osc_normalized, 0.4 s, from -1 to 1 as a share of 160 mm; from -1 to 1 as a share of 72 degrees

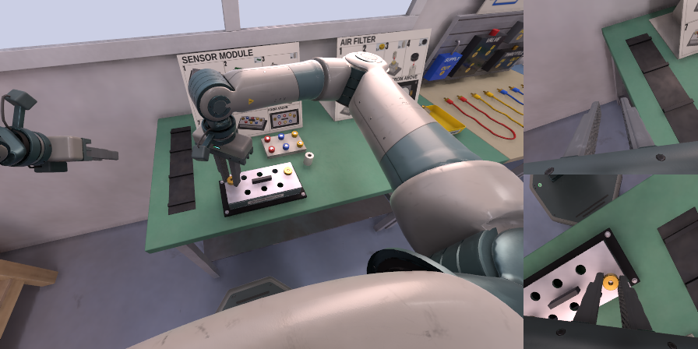R 453 -23 926, 0 0 -100, 65 76 0, 25. L 588 299 981, 60 -14 -79, -23 -97 1, 34. Camera 126 -19 1371, 57 -17 -80, -28 -96 0

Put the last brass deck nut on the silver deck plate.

[0.000, 0.000, -0.048, 0.000, 0.000, 0.000, 1.00, 0.000, 0.000, 0.000, 0.000, 0.000, 0.000, 0.47]
